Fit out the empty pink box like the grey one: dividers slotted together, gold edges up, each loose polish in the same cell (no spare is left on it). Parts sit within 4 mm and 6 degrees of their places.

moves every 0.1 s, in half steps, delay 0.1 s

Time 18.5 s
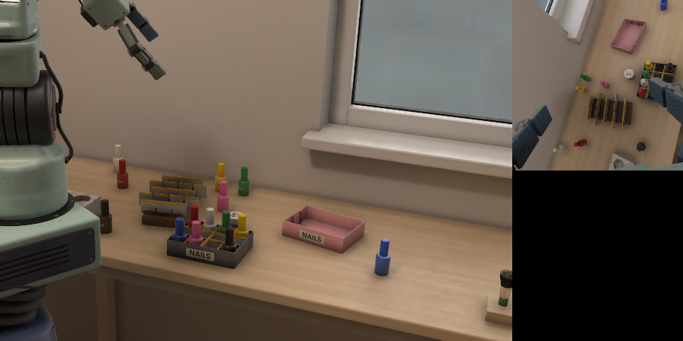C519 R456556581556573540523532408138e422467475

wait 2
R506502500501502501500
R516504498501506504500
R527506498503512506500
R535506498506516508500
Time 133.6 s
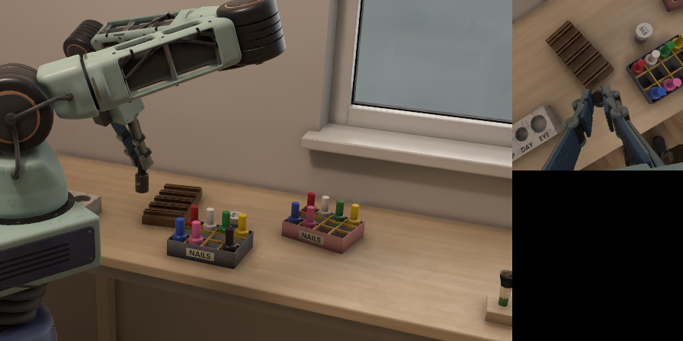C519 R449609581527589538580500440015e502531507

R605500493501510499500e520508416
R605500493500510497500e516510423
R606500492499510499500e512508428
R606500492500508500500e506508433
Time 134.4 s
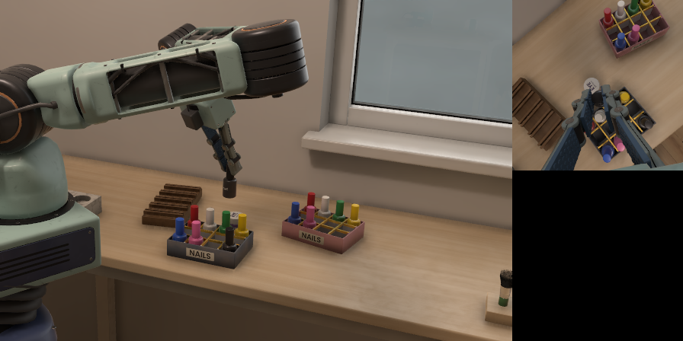C519 R495609578532588534571500430015e508536475

R605500493501510499500e500510472
R602500493501510499500e501512476
R602500493500508497500e501510484
R605502493500508497500e501510490
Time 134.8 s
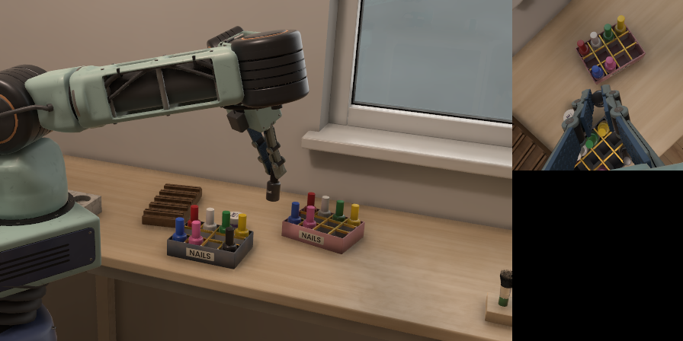C519 R518609577534589531566501425015e508538469

R602500493501510499500e501512496
R599500493500510500500e503514503
R590504493500508500500e503512506
R571512496500506497500e503512506
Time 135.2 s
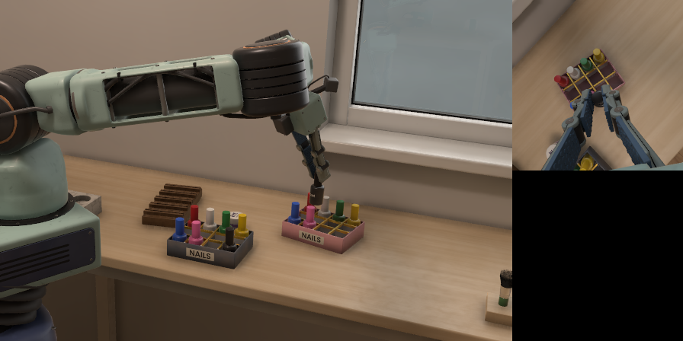C519 R540609575536589529561500421015e508541468

R544516498500504497500
R518512498
R504504499501502499500
hold
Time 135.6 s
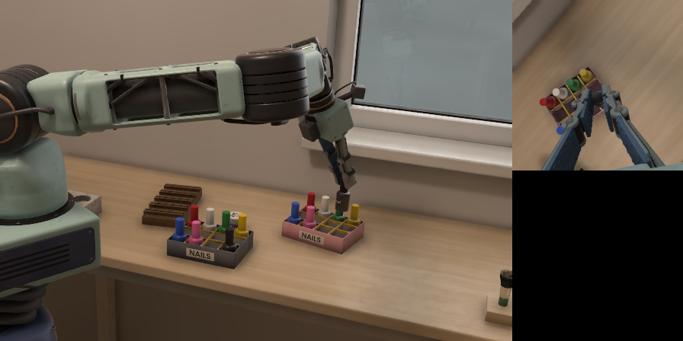C519 R551612574538589527559500419015e509543470

R499498501500500500500
R499500501
R499504501
R499520501
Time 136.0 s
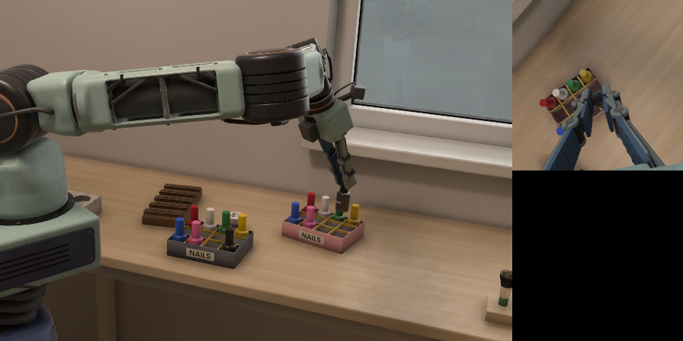C519 R551612574538588527558500419015e509543470

R499538501
R500548500e504530501
R500548500
R500544500
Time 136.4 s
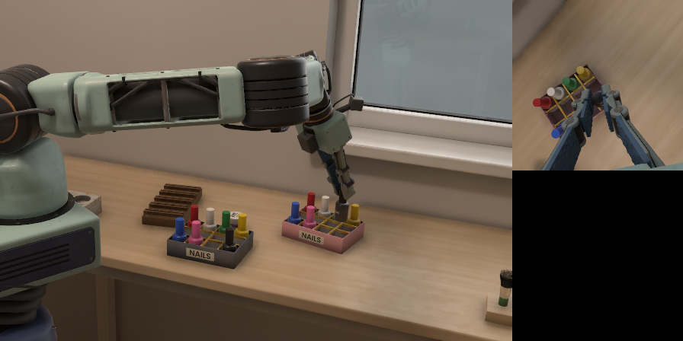C519 R551619574538588527558500419015e509547470

R500540500
R499536499e501520501
R499534499e501522501
R500530500e501520501
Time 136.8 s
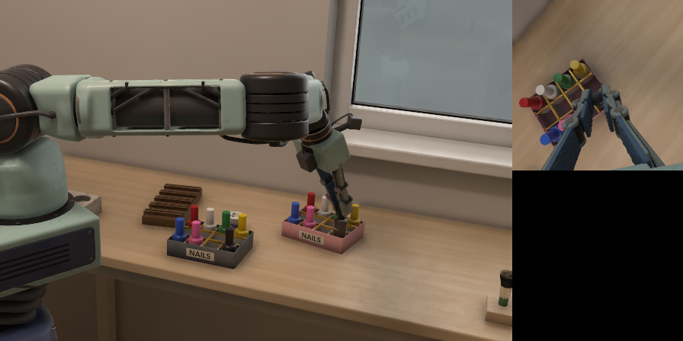C519 R551628574538588527558500419015e510551471

R499526501e501516504
R499516501
R500506500
hold
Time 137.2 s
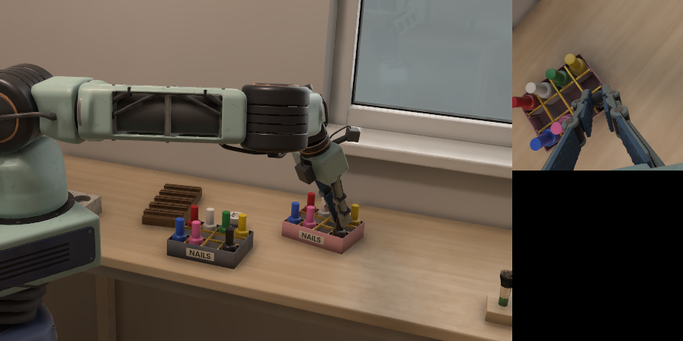C519 R551633574538588527558500419015e510554471

hold
R500502500499500501510
R500502500499500501507
hold
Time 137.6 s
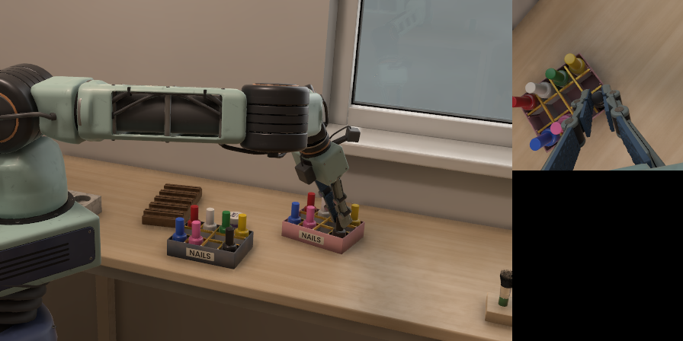C519 R551633574538589527558500419020e510554471

hold
R500486500
R500464500
R500442497500500500540e497470492
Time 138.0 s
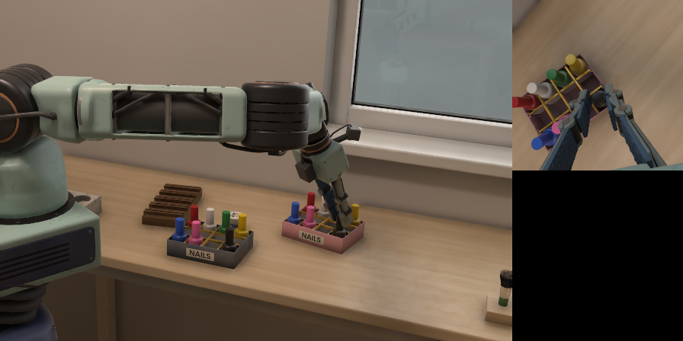C519 R551631574538589527558500419022e510554471

R500428497500500500540e496464490
R493422496500500500540e494460486
R484424490500500500540e494462486
R476430482500500500540
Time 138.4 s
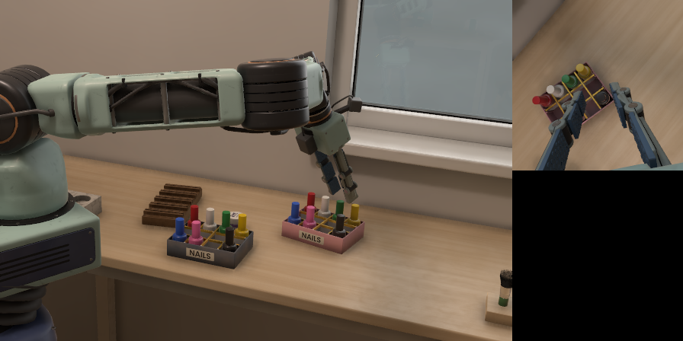C519 R550616574538588527558500419048e509546469

R466434475500500500540
R464446474500500500540
R470460479500500500540e490476476
R480474486499500501540e494490483
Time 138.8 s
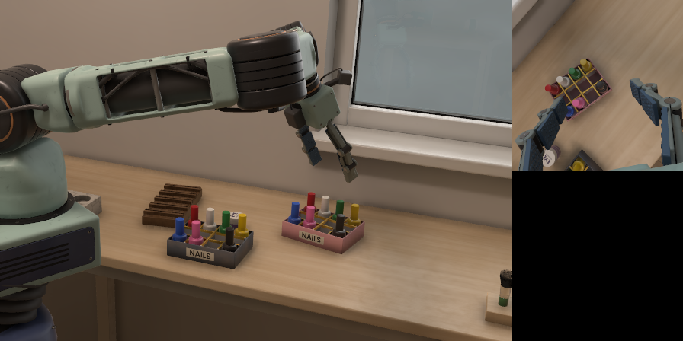C519 R543603568538588527558500419104e507537463

R491490494499500501527
hold
hold
R500500500
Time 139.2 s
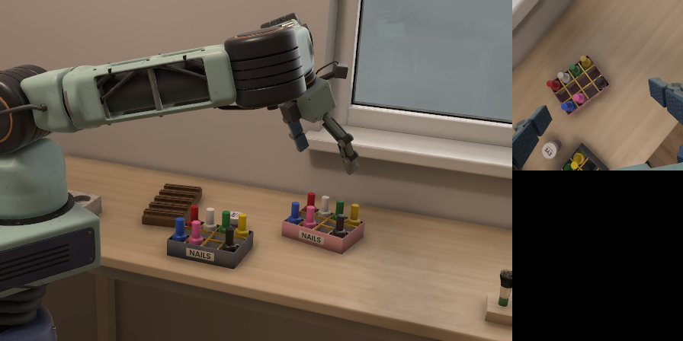C519 R541601567538588527558500419138e506536461

hold
hold
hold
hold
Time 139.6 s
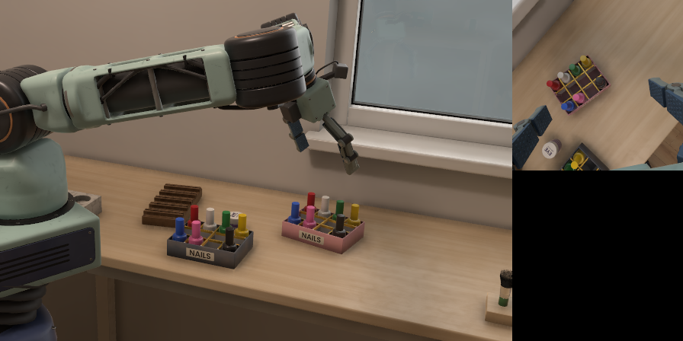C519 R541601567538589527558500419138e506536461

hold
hold
hold
hold
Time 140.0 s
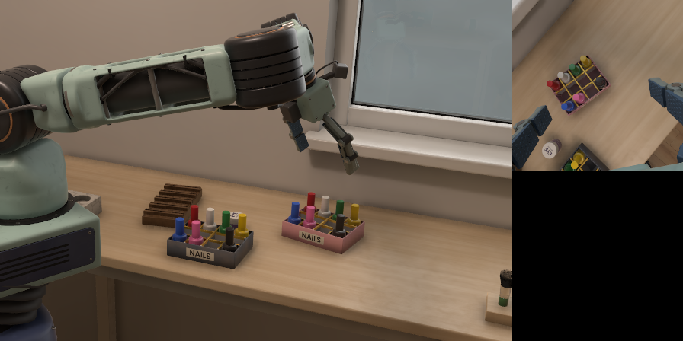C519 R541601567538589527558500419138e506536461

done
